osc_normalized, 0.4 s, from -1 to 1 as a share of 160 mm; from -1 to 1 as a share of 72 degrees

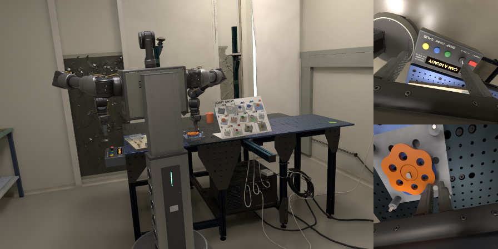R 466 -417 55, 0 0 -100, 99 -11 0, 10. L 412 265 148, 0 0 -100, 100 0 0, 102. Base. Camera -1632 426 574, 92 -34 -20, -36 -93 -7

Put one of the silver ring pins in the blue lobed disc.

[0.000, -0.001, -0.002, 0.000, 0.000, 0.000, 0.61, 0.000, 0.000, 0.000, 0.000, 0.000, 0.000, -0.85, 0.000, 0.000, 0.000]
